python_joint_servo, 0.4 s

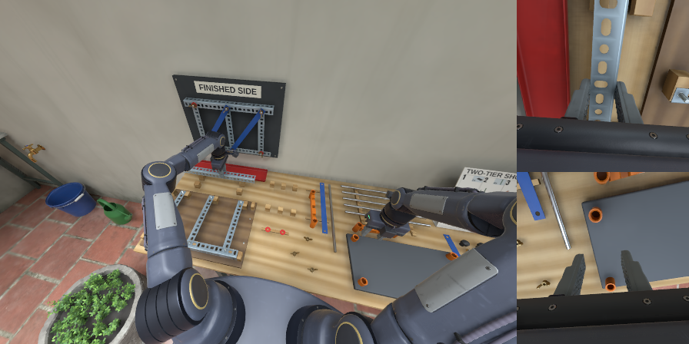R joints 4 23 -19 110 -17 41 -3, 401 -348 960, 0 0 -100, -10 -99 0, 44. L joints 30 71 51 49 -69 80 -79, 641 333 902, 1 0 -100, -100 0 -1, 30. Torso joints 580. Base. Camera 53 16 1593, 67 14 -73, 20 -98 0
right.servo_j([0.075, 0.409, -0.327, 1.923, -0.300, 0.720, -0.053])
right.gripper.move(0.044)
left.servo_j([0.532, 1.231, 0.896, 0.857, -1.208, 1.388, -1.380])
left.gripper.move(0.030)
torso.move(0.580)
base.move(0.000, 0.000, 0.000)

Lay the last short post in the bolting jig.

right.servo_j([0.076, 0.412, -0.326, 1.921, -0.299, 0.721, -0.053])
left.servo_j([0.710, 1.042, 0.904, 1.187, -1.148, 1.332, -1.077])
left.gripper.move(0.000)
